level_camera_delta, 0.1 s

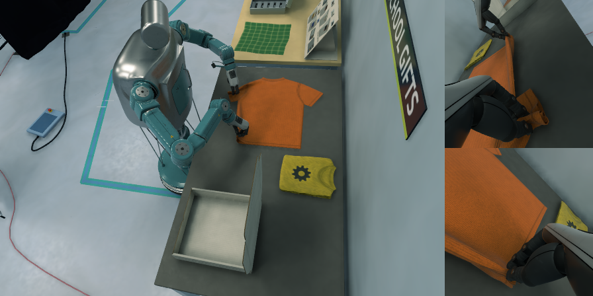R -72 1176 896, -18 98 4, 96 18 -21, 0, tips 15 39 125, 22 51 126, 6 50 126. L -94 1212 1222, 0 100 0, -32 0 95, 0, tips 16 -36 125, 23 -51 126, 4 -50 126. Base. Camera 1230, -11 82 57, 99 13 0

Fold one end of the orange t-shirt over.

R500500500t504536482i496477488m499488493 L504484500501491501500t501481493i497511495m501506497
